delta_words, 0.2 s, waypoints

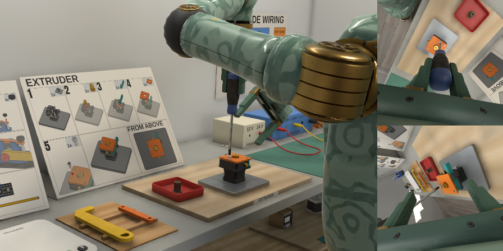R 166 302 1348, -63 65 -44, 61 75 25, 90. L 113 191 1267, -1 100 0, -92 -1 39, 29. Base. Camera 450, 1 22 98, 100 -4 0

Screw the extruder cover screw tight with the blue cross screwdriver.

R near 1 tipaway 0 L down 6 cw 24 close 29 B500501500
